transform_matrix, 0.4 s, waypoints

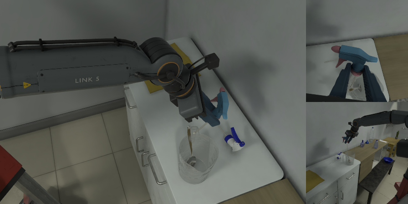R 560 493 277, 45 33 -83, 49 -87 -8, 30. Camera 594 41 869, -27 56 -78, 90 43 0
matrix: 0.745 0.490 0.452 0.560 0.368 -0.868 0.334 0.493 0.556 -0.082 -0.827 0.277; gripper: 0.030

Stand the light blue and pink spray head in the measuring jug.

matrix: 0.621 0.576 0.532 0.569 0.487 -0.815 0.314 0.464 0.614 0.064 -0.787 0.280; gripper: 0.020
